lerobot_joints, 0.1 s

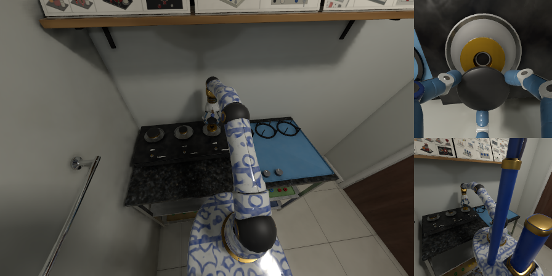R joints 2 59 10 47 -9 75 -47, 688 19 145, 1 -1 -100, 60 80 -1, 62, tips 0 -39 146, 34 20 146, -34 19 146. Torso joints 580. Base. Camera 17 141 761, 64 -9 -76, -13 -99 0
{"j1.pos": 1.8, "j2.pos": 58.5, "j3.pos": 9.7, "j4.pos": 47.0, "j5.pos": -9.3, "j6.pos": 74.7, "j7.pos": -47.2, "grip.pos": 44, "thumb_x.pos": 0.0, "thumb_y.pos": -39.1, "thumb_z.pos": 146.1, "index_x.pos": 33.7, "index_y.pos": 19.6, "index_z.pos": 145.9, "middle_x.pos": -34.0, "middle_y.pos": 18.7, "middle_z.pos": 146.1, "t1.pos": 580.1, "forward.pos": 0.0, "left.pos": 0.0, "turn_left.pos": 0.0}

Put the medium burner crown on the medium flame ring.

{"j1.pos": 2.0, "j2.pos": 58.1, "j3.pos": 9.8, "j4.pos": 47.9, "j5.pos": -9.3, "j6.pos": 74.2, "j7.pos": -47.3, "grip.pos": 33, "thumb_x.pos": 0.0, "thumb_y.pos": -29.5, "thumb_z.pos": 143.3, "index_x.pos": 20.9, "index_y.pos": 12.2, "index_z.pos": 142.4, "middle_x.pos": -21.7, "middle_y.pos": 11.3, "middle_z.pos": 143.0, "t1.pos": 580.1, "forward.pos": 0.0, "left.pos": 0.0, "turn_left.pos": 0.0}
